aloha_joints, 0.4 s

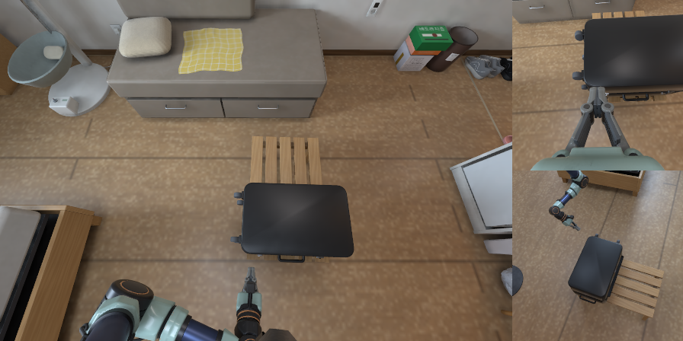R joints 64 -33 117 42 -100 -109, 173 -5 677, 49 51 -71, 73 -69 0, 0. Torso joints 267. Base. Camera 237 42 1443, 24 27 -93, 75 -66 0
[1.118, -0.571, 2.037, 0.736, -1.744, -1.906, 0.00, 0.267, 0.000, 0.000, 0.000]

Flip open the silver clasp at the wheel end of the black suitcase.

[1.118, -0.575, 2.058, 0.737, -1.756, -1.894, 0.00, 0.223, 0.000, 0.000, 0.000]
